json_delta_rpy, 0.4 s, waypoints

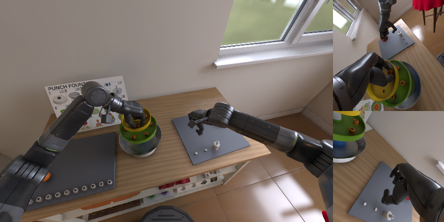R 476 -140 917, -1 0 -100, 94 35 -1, 25, tips 16 19 106, 16 75 107, 6 44 74, -10 41 66, -21 39 60. L 440 128 989, 0 0 -100, -38 93 0, 5, tips 15 -33 124, 15 -61 125, 7 -45 63, -10 -43 56, -22 -42 51. Base. Head 0 46. Camera 74 0 1459, 69 0 -72, 0 -100 0

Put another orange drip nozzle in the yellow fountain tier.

{"right": {"position": {"x": 0.1, "y": 0.1, "z": 0.0}, "grip": 0.27, "thumb": {"thumb_x": 0.0, "thumb_y": -0.3, "thumb_z": 0.4}, "index": {"index_x": -0.1, "index_y": -0.1, "index_z": 0.0}, "middle": {"middle_x": 0.0, "middle_y": 0.0, "middle_z": 0.1}, "ring": {"ring_x": 0.0, "ring_y": 0.0, "ring_z": -0.1}, "little": {"little_x": -0.4, "little_y": -0.1, "little_z": -0.6}}, "left": {"position": {"x": -0.1, "y": -0.1, "z": 0.0}, "grip": 0.11, "thumb": {"thumb_x": 0.0, "thumb_y": 3.2, "thumb_z": 0.1}, "index": {"index_x": 0.0, "index_y": -3.1, "index_z": 0.1}, "middle": {"middle_x": 0.0, "middle_y": 0.0, "middle_z": 1.0}, "ring": {"ring_x": -0.1, "ring_y": 0.4, "ring_z": 0.9}, "little": {"little_x": 0.6, "little_y": 0.7, "little_z": 0.1}}}
